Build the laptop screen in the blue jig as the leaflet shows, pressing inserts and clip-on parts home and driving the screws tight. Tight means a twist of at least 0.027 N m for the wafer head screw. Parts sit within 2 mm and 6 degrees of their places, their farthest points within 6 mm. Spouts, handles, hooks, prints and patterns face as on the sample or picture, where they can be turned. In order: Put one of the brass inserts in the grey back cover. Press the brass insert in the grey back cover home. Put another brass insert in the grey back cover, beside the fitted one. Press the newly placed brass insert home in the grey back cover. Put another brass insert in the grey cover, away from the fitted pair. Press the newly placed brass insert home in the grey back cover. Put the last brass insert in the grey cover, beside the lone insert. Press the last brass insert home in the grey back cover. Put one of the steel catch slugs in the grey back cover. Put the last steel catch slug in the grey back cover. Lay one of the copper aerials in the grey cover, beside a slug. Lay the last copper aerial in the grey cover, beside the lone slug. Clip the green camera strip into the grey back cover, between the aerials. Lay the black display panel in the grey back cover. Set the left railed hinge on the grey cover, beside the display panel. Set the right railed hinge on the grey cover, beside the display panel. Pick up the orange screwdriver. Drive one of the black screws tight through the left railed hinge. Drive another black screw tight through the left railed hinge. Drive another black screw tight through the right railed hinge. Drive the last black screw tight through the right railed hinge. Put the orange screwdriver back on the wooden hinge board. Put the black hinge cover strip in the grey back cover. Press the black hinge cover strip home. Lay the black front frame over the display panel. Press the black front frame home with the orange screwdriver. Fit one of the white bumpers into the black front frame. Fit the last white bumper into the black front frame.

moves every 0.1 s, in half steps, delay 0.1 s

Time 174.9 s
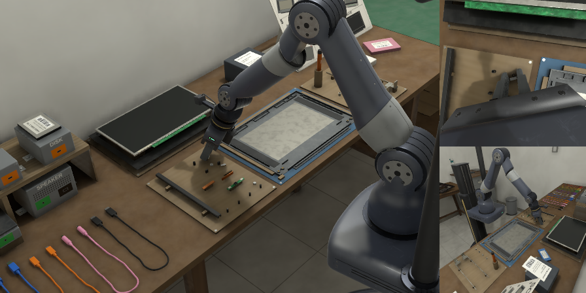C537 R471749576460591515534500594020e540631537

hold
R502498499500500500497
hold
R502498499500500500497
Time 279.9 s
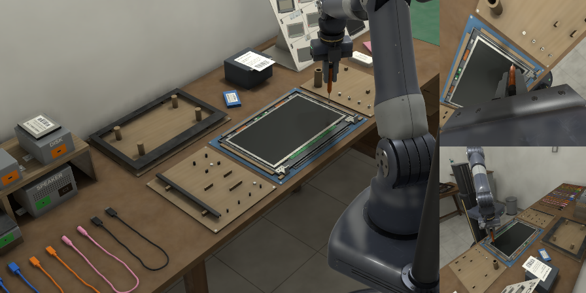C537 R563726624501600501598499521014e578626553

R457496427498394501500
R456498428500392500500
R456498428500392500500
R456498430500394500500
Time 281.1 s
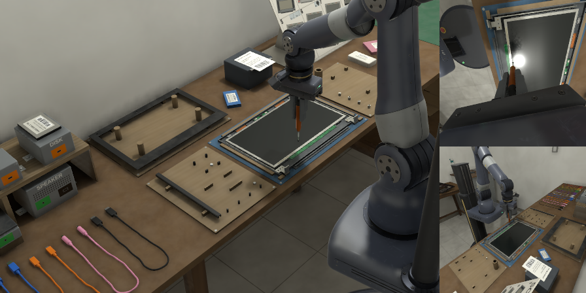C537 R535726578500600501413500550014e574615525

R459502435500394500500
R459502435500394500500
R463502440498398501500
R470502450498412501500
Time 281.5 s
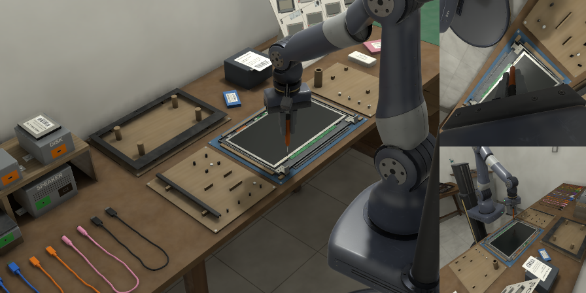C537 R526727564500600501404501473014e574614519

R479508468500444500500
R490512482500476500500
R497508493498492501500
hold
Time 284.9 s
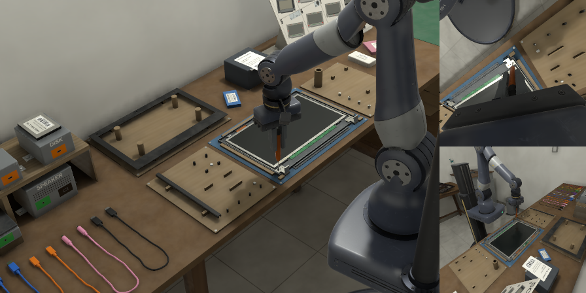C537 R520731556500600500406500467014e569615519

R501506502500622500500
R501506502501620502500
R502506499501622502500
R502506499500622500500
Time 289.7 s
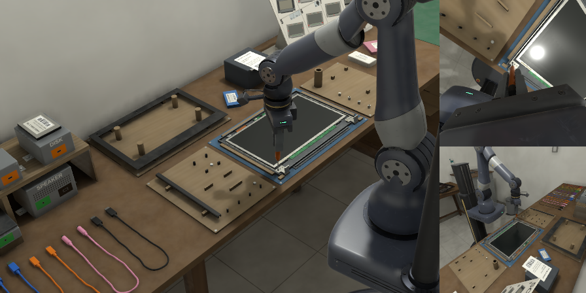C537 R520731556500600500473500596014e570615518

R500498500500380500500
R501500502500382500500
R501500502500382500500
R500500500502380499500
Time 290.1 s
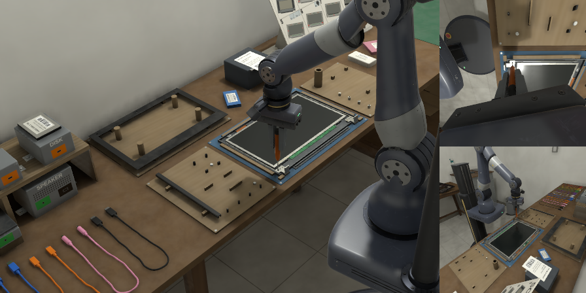C537 R520731556500600500408500538014e570615519

R500498500502382499500
R502498499500382500500
R502500499500390500500
R502506499500430500500
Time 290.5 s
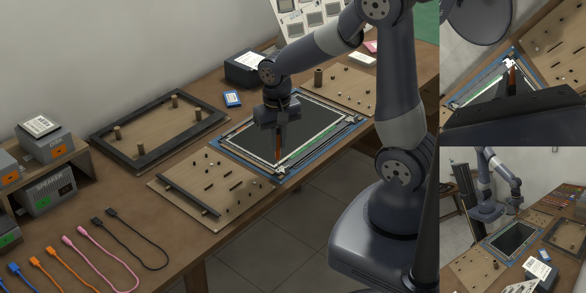C537 R520731556500600500412500453014e570615519

R500508500500482500500
R501506502500546500500
R503506501500594500500
R503506501500618500500
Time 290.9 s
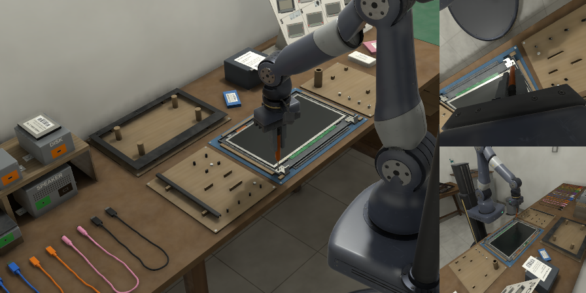C537 R520731556500600500410500456014e569615519

R502506499500622500500
R502506499500622500500
R502506499500622500500
R502506499500622500500
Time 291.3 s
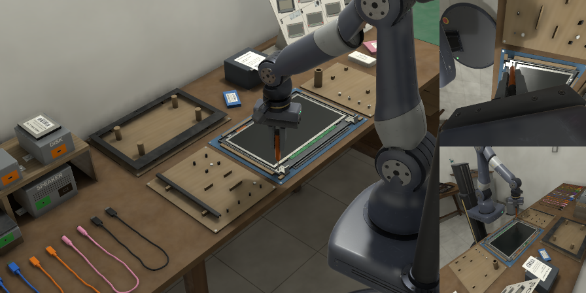C537 R520731556500600500409500542014e569615519

R502506499501622502500
R502506499501622502500
R500506500498622501500
R500506500498620501500
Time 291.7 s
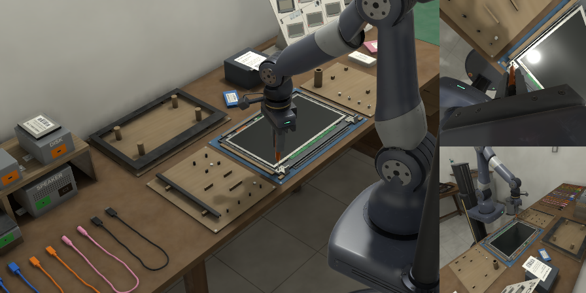C537 R520731556500600501477499597014e570615518

R500506500501620502500
R500506500501622502500
R500506500501622502500
R500506500501622502500
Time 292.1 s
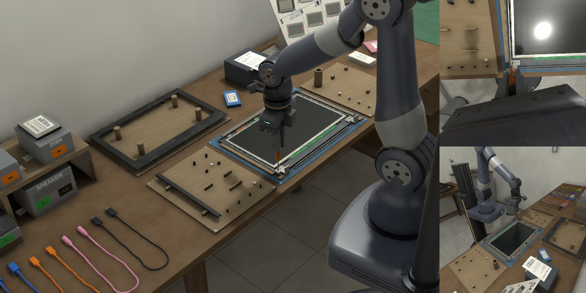C537 R520731556500600501561499579014e570615519

R500506500501622502500
R500506500499622503500
R500506500499622503500
R500506500500622500500
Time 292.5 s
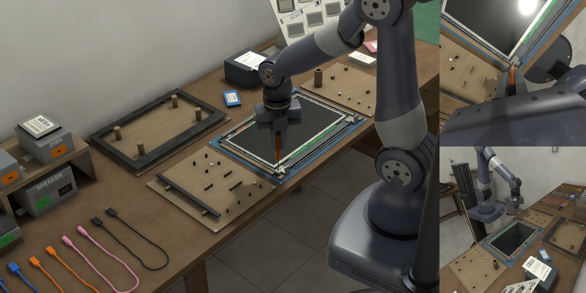C537 R520731556500600501600500501014e570615518

R500506500500620500500
R501506502501622502500
R501506502501624502500
R501506502500622500500
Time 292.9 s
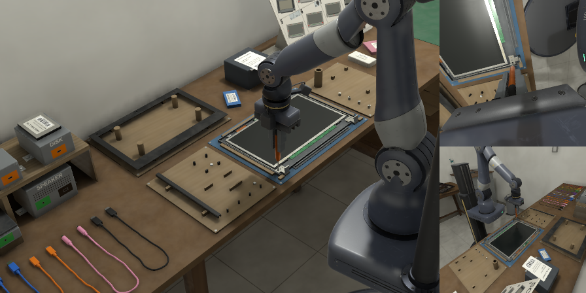C537 R520731556500600501563500423014e569615519

R501506502500620500500
R501506502501622502500
R503506501501614502500
R501506502500572500500
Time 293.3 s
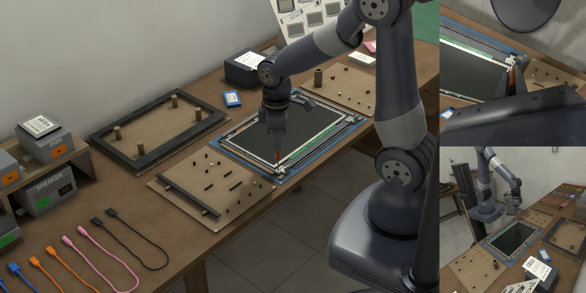C537 R520731556501600500481500402014e569615519

R500506500500530500500
hold
hold
R500502500
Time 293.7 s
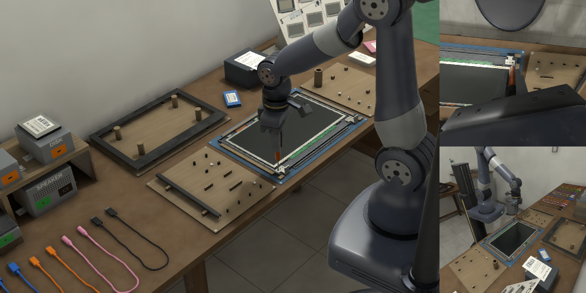C537 R520731556501600500460501408014e569615519

R500498500500494500500
R500496500500452500500
R503496501500406500500
R503498501500386500500
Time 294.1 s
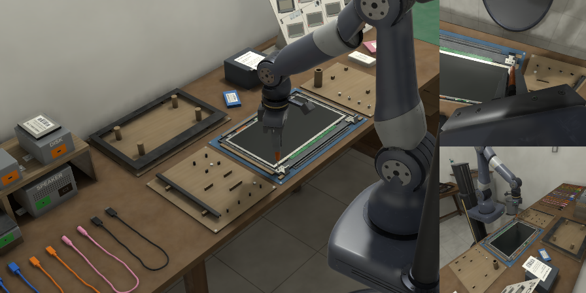C537 R520731556501600500484501401014e569615519

R502500499500382500500
R500500500500380500500
R502500499500380500500
R502500499499380498500
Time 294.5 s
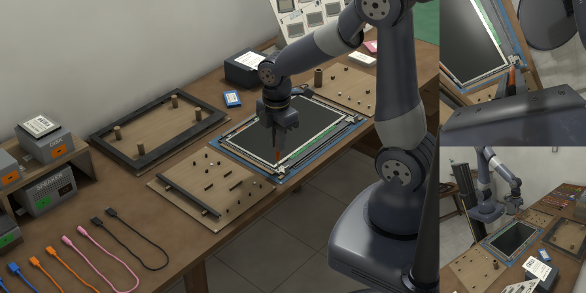C537 R520731556500600501567501425014e570615518

R502498499499382498500
R500498500500382500500
R503500501500380500500
R503500501500380500500
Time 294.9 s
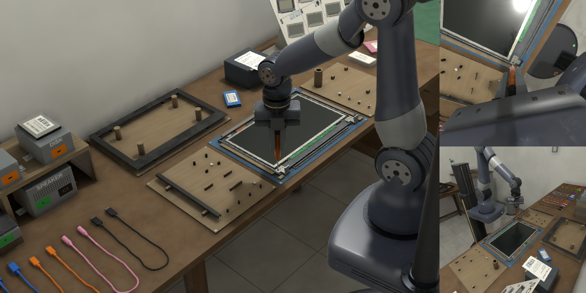C537 R520731556500600501600500505014e570615518

R503500501499382498500
R502498499499382498500
R500498500500380500500
R501500502500378500500
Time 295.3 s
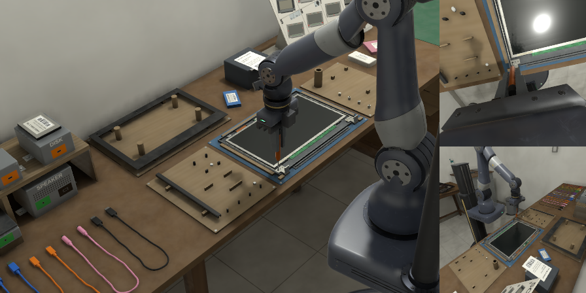C537 R520731556500600501558499581014e570615518

R501500502500380500500
R500500500500380500500
R500498500500382500500
R503500501500380500500
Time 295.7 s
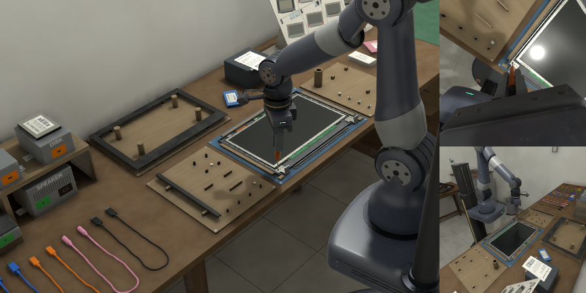C537 R520731556500600500473500596014e570615518

R501500502500382500500
R500500500500382500500
R500498500502380499500
R500498500502380499500
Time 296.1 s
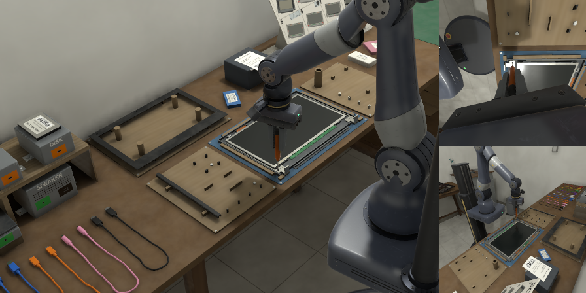C537 R520731556500600500408500539014e570615519

R500500500500380500500
R500500500499380498500
R500500500500388500500
R502504499500430500500
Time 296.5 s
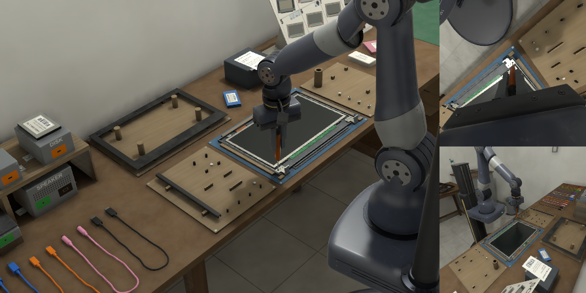C537 R520731556501600500412501453014e569615519

R503508501500482500500
R503506501500546500500
R503506501500596500500
R502506499500616500500
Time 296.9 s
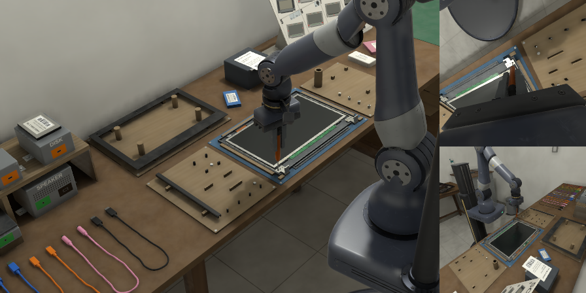C537 R520731556500600500410500456014e569615519

R502506499500622500500
R502506499500622500500
R502506499500622500500
R502506499498620501500
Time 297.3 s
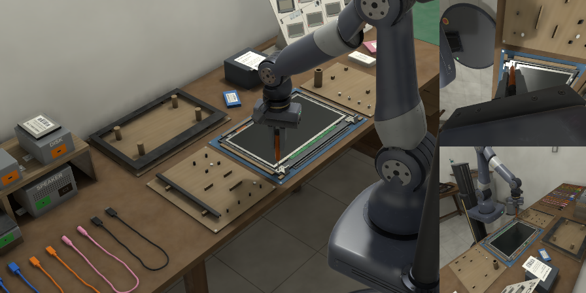C537 R520731556500600500410500543014e569615519

R502506499499622503500
R502506499501624502500
R499506498500622500500
R500506500498622501500
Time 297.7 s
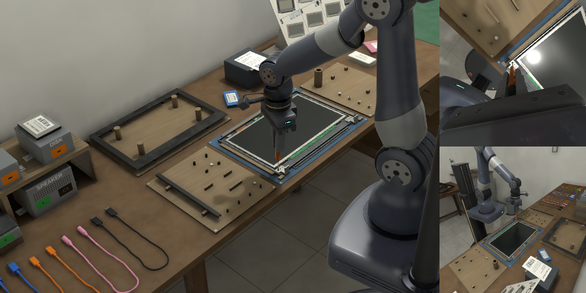C537 R520731556500600501477499597014e570615519

R500506500499622503500
R500506500501624502500
R499506498500622500500
R500506500501622502500
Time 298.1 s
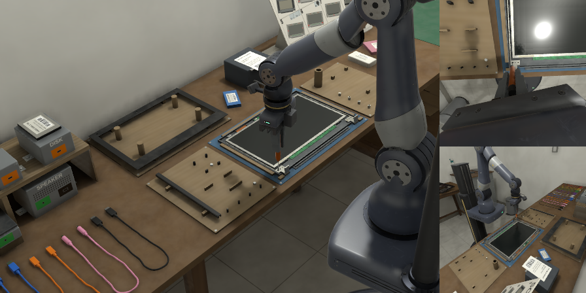C537 R520731556500600501561499579014e570615519

R500506500501622502500
R500506500501622502500
R500506500501624502500
R501506502501622502500
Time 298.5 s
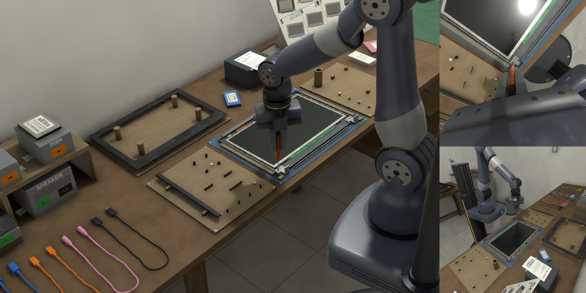C537 R520731556501600501600499501014e569615519

R501506502501620502500
R501506502500622500500
R501506502500622500500
R501506502501622502500
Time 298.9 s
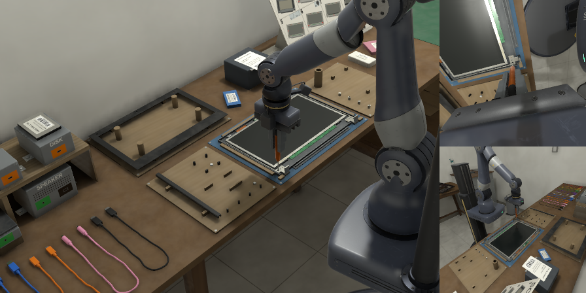C537 R520731556501600500564500423014e569615519

R501506502501622502500
R501506502500622500500
R501506502500616500500
R501506502500574500500
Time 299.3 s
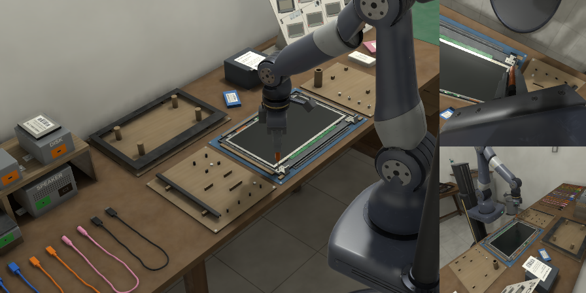C537 R520731556500600500480500402014e569615519

hold
R502506499502506499500
hold
hold
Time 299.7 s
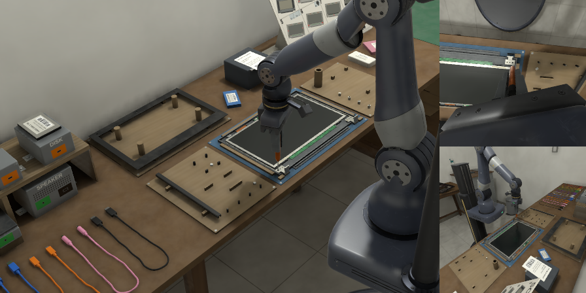C537 R520731556501600500460501408014e569615519

R501502502
R501498502500494500500
R501496502500452500500
R502496499500406500500
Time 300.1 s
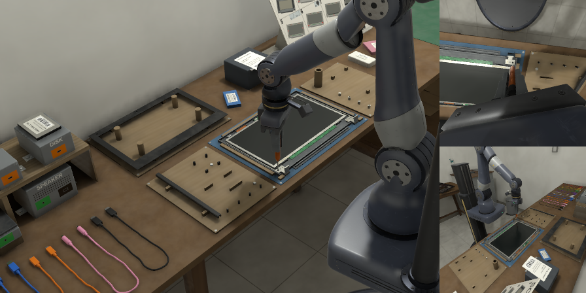C537 R520731556501600501466501406014e569615519

R502498499500386500500
R502500499500380500500
R502500499500380500500
R502500499499382498500
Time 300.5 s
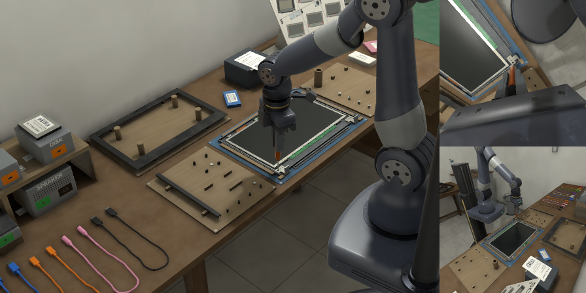C537 R520731556500600501548501412014e570615518

R500498500499380498500
R500498500500380500500
R503500501500380500500
R503500501500380500500
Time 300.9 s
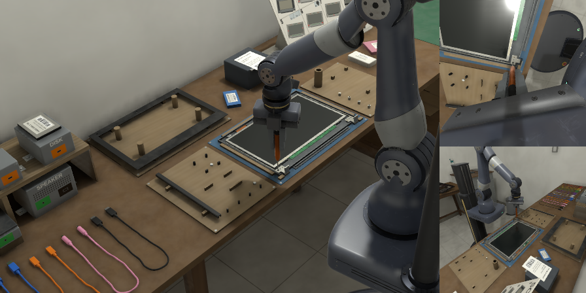C537 R520731556500600501599500483014e570615518

R502500499499380498500
R502498499499382498500
R501498502500382500500
R501500502500380500500
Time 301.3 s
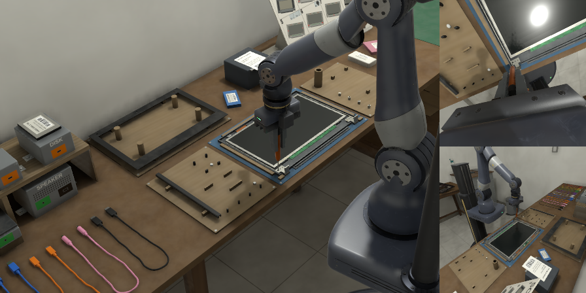C537 R520731556500600501575499566014e570615518

R502500499500380500500
R502500499500380500500
R501500502500380500500
R501500502499380498500
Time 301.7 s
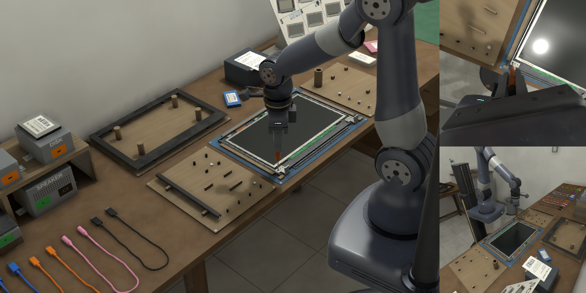C537 R520731556500600500496500600014e570615518

R500498500499380498500
R500498500500378500500
R500500500500378500500
R501500502500380500500
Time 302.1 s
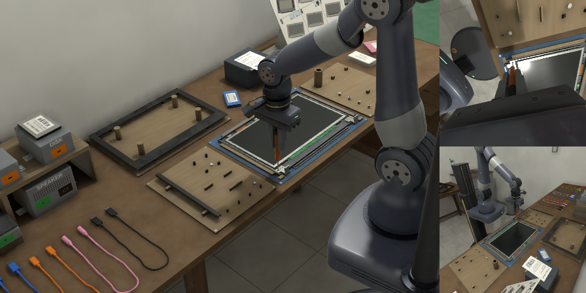C537 R520731556500600500419500558014e570615519

R501500502500382500500
R500500500500382500500
R500500500500380500500
R502500499500388500500
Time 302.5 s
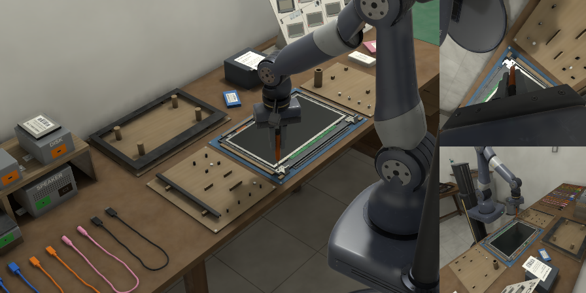C537 R520731556501600500404501473014e569615519

R502504499500430500500
R502508499500482500500
R502506499500546500500
R503506501501596502500
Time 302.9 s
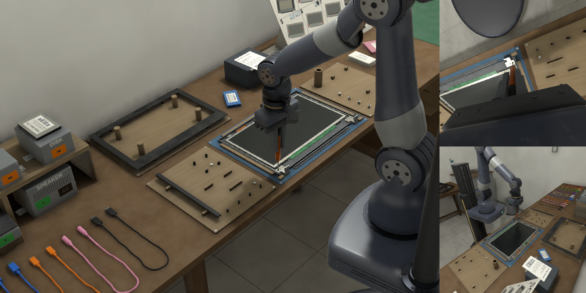C537 R520731556501600500419501441014e569615519

R503506501499616503500
R500506500498620501500
R500506500500622500500
R500506500500622500500
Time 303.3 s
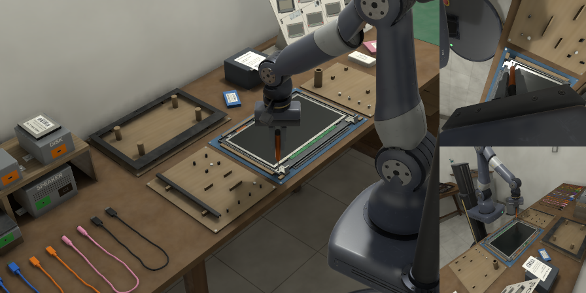C537 R520731556500600500402500521014e569615519

R502506499501622502500
R502506499501622502500
R500506500500622500500
R500506500498624501500
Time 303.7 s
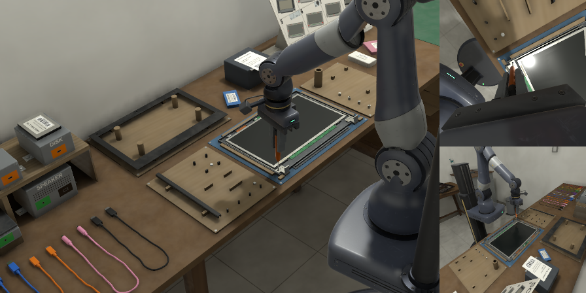C537 R520732556500600501456499590014e570615519

R500506500501622502500
R500506500501622502500
R500506500501620502500
R500506500501622502500
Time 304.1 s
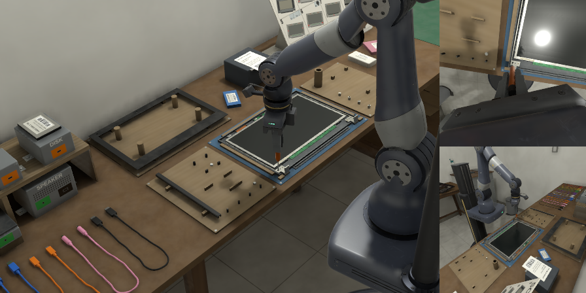C537 R520732556500600501542499591014e570615519

R500506500501622502500
R500506500499624503500
R500506500499622503500
R500506500500620500500
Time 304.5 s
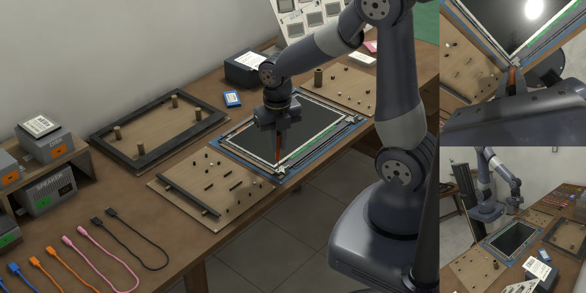C537 R520732556500600501597500523014e570615519

R500506500500622500500
R501506502501622502500
R501506502501622502500
R501506502500622500500
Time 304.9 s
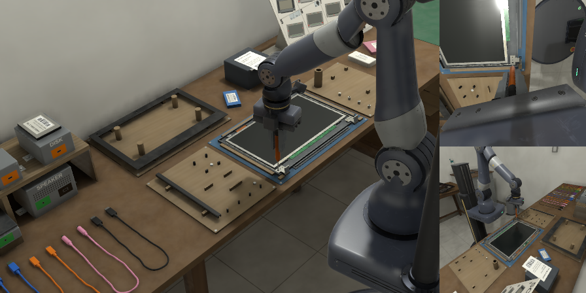C537 R520732556500600501579500439014e569615519

R501506502500622500500
R503506501501622502500
R503506501501624502500
R500506500500614500500
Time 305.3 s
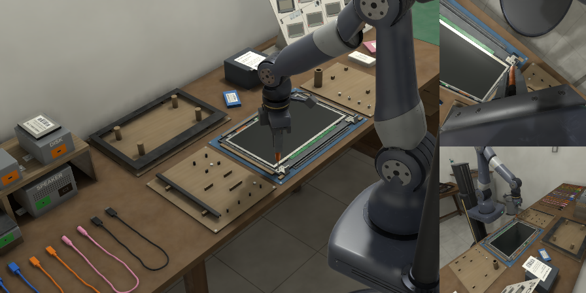C537 R520732556500600500502500400014e569615519

R500506500500572500500
R500506500500528500500
hold
hold
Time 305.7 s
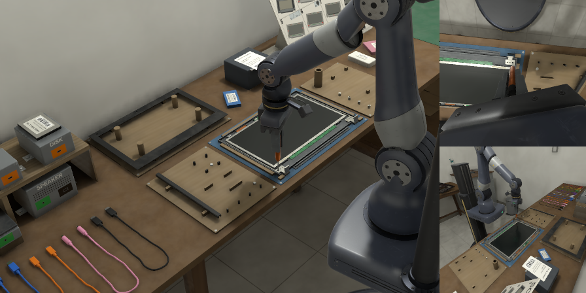C537 R520732556501600500460501408014e569615519

R502502499
R500498500500494500500
R500496500500452500500
R500496500500406500500
R502498499500384500500
